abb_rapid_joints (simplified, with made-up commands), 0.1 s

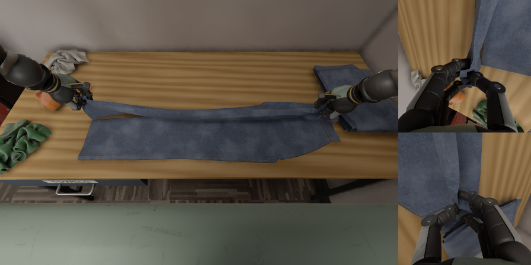R joints 80 80 -92 101 -57 -11 109, 548 -482 874, 39 1 -92, 92 -1 39, 1, tips 0 -13 142, 23 -4 144, 0 5 148, -23 -11 141. L joints 99 75 -108 107 -60 -12 118, 560 434 911, 40 0 -92, -92 1 -40, 1, tips 0 11 144, 23 3 144, 0 -8 147, -23 7 141. Torso joints 719. Base. Head 0 60. Camera 121 0 1428, 49 0 -87, 0 -100 0
T_ROB_R: MoveAbsJ [80.4,79.9,-92.1,101.3,-56.7,-11.4,108.6], v10, fine, tool0;
T_ROB_R: g_MoveTo 0.6;
T_ROB_R: Set_thumb [0.0,-12.9,142.4];
T_ROB_R: Set_index [23.0,-3.6,143.8];
T_ROB_R: Set_middle [0.0,5.4,147.7];
T_ROB_R: Set_ring [-23.0,-11.4,141.2];
T_ROB_L: MoveAbsJ [99.2,75.4,-107.5,106.5,-60.4,-11.9,118.1], v10, fine, tool0;
T_ROB_L: g_MoveTo 0.8;
T_ROB_L: Set_thumb [0.0,10.8,144.0];
T_ROB_L: Set_index [23.0,3.0,143.7];
T_ROB_L: Set_middle [0.0,-7.7,147.0];
T_ROB_L: Set_ring [-23.0,7.1,141.2];
Set_torso [719.1];
Set_base [0.0,0.0,0.0];
Set_head [0.1,60.3];

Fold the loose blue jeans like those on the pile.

T_ROB_R: MoveAbsJ [79.1,81.2,-92.6,102.3,-54.0,-12.0,107.8], v60, fine, tool0;
T_ROB_R: g_MoveTo 0.0;
T_ROB_R: Set_thumb [0.0,12.6,127.0];
T_ROB_R: Set_index [23.0,-14.4,137.3];
T_ROB_R: Set_middle [0.0,-16.1,136.7];
T_ROB_R: Set_ring [-23.0,-17.1,137.5];
T_ROB_L: MoveAbsJ [97.7,78.8,-107.8,110.3,-58.3,-14.3,117.6], v200, fine, tool0;
T_ROB_L: g_MoveTo 0.0;
T_ROB_L: Set_thumb [0.0,-19.6,124.1];
T_ROB_L: Set_index [23.0,14.4,137.0];
T_ROB_L: Set_middle [0.0,14.4,136.5];
T_ROB_L: Set_ring [-23.0,11.6,138.4];
Set_base [-0.1,0.0,0.0];
